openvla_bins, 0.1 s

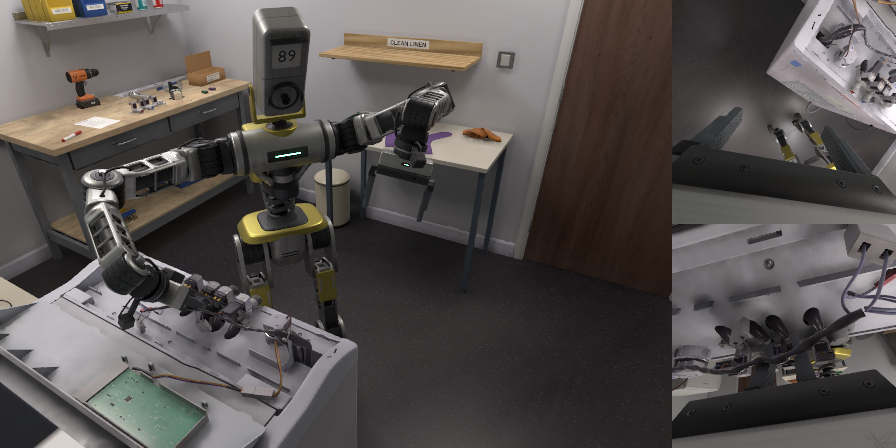R -321 177 1015, 33 41 85, -87 -22 45, 23. L 126 -34 998, -21 91 35, -96 -26 8, 110. Base. Camera 726, -2 -86 -52

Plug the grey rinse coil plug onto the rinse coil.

128 127 129 134 130 127 39 128 128 128 128 128 128 255 128 128 128
